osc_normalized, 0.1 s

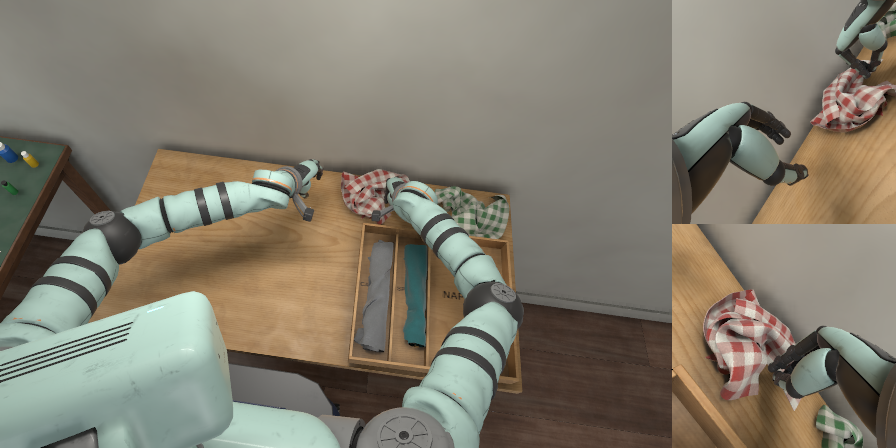R 632 -230 49, 5 1 -100, 97 22 5, 0, tips 11 38 101, 21 44 106, 2 43 105. L 600 -35 128, 20 -7 -98, -92 34 -21, 40, tips 12 -13 105, 17 -65 105, 3 -66 105. Base. Camera 52 -138 985, 47 3 -88, 14 -99 3

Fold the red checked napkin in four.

[-0.001, 0.005, 0.004, 0.002, 0.015, -0.009, 0.76, 0.003, -0.035, -0.004, -0.003, 0.020, 0.000, -0.003, 0.032, -0.002, 0.000, 0.000, 0.000, 0.000, 0.000, 0.000, 0.02, 0.000, 0.000, 0.000, 0.000, 0.000, 0.000, 0.000, 0.000, 0.000, 0.000, 0.000, 0.000]
